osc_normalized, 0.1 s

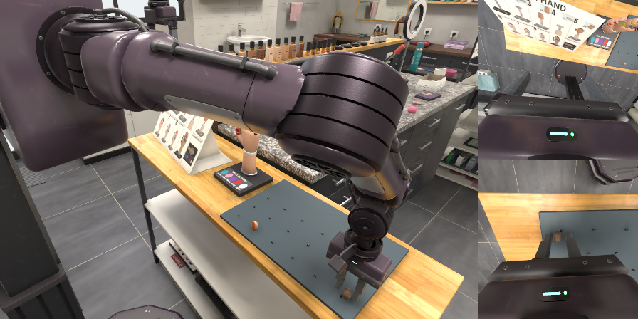R 371 -515 878, 0 0 -100, 0 100 0, 29. L 443 244 1278, 0 0 -100, 0 -100 0, 110. Base. Camera -81 -623 1437, 61 61 -51, 71 -71 1

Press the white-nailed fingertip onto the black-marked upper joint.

[0.001, 0.000, -0.018, 0.001, 0.003, 0.000, 0.47, 0.000, 0.000, 0.000, 0.000, 0.000, 0.000, -1.00, 0.000, 0.000, 0.000]
